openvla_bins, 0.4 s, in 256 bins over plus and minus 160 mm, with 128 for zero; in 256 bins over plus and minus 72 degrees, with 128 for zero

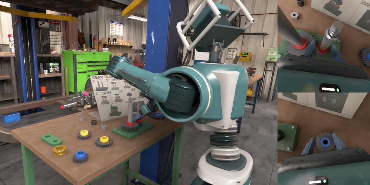R 127 98 1281, -59 73 36, 31 -20 93, 58. L -2 145 1103, -59 57 58, 62 -14 77, 53. Base. Camera 1305, 4 -97 -22

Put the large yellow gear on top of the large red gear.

128 128 128 128 128 128 136 145 101 103 125 136 127 124 128 128 128
